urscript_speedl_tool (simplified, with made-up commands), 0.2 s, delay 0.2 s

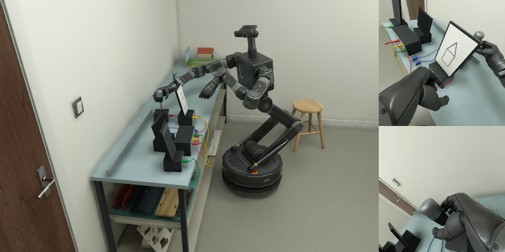R -240 904 2108, -7 26 -96, -100 0 7, 51, tips 15 14 124, 21 79 125, 4 81 125, -13 80 121, -28 85 109. L 43 906 2131, -42 72 55, 53 -29 79, 11, tips 15 -28 125, 15 -65 125, 6 -44 75, -10 -40 66, -21 -39 60. Base. Camera 1078, -2 47 88, 100 5 0

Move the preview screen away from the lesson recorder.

right: speedl(in_tool([0.062, -0.001, -0.083, 0.00, 0.00, 0.00]), a=5)
right: rq_move(255)
right: set_thumb([0.016, 0.145, -0.064])
right: set_index([0.000, -0.089, -0.025])
right: set_middle([0.000, -0.061, -0.015])
right: set_ring([0.000, -0.006, 0.000])
right: set_little([0.000, 0.000, 0.000])
left: speedl(in_tool([0.000, 0.000, 0.000, 0.00, 0.00, 0.00]), a=5)
left: rq_move(227)
left: set_thumb([0.000, 0.000, 0.000])
left: set_index([0.000, 0.000, 0.000])
left: set_middle([0.000, 0.000, 0.000])
left: set_ring([0.000, 0.000, 0.000])
left: set_little([0.000, 0.000, 0.000])
set_base([0.000, 0.000, 0.00])
